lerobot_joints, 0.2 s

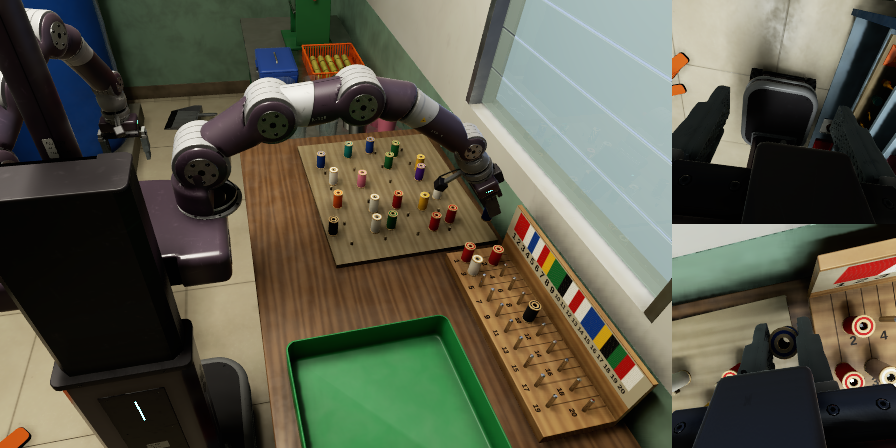R joints 92 57 13 53 1 27 -1, 40 -840 137, -1 -50 -87, -100 3 0, 25. L joints -17 55 7 82 0 36 17, 514 51 55, 0 0 -100, 0 -100 0, 94. Torso joints 768. Base. Camera -704 -254 862, 70 -19 -68, -22 -97 5
{"right_j1.pos": 92.0, "right_j2.pos": 56.9, "right_j3.pos": 13.1, "right_j4.pos": 53.4, "right_j5.pos": 1.1, "right_j6.pos": 26.7, "right_j7.pos": -1.3, "right_grip.pos": 26, "left_j1.pos": -16.8, "left_j2.pos": 54.9, "left_j3.pos": 7.3, "left_j4.pos": 81.6, "left_j5.pos": 0.0, "left_j6.pos": 36.2, "left_j7.pos": 16.8, "left_grip.pos": 100, "t1.pos": 767.6, "forward.pos": 0.0, "left.pos": 0.0, "turn_left.pos": 0.0}

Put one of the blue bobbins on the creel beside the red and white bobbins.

{"right_j1.pos": 97.0, "right_j2.pos": 56.1, "right_j3.pos": 13.6, "right_j4.pos": 54.2, "right_j5.pos": 1.6, "right_j6.pos": 26.5, "right_j7.pos": -2.3, "right_grip.pos": 22, "left_j1.pos": -16.8, "left_j2.pos": 54.9, "left_j3.pos": 7.3, "left_j4.pos": 81.7, "left_j5.pos": 0.0, "left_j6.pos": 36.1, "left_j7.pos": 16.8, "left_grip.pos": 100, "t1.pos": 767.6, "forward.pos": 0.0, "left.pos": 0.0, "turn_left.pos": 0.0}
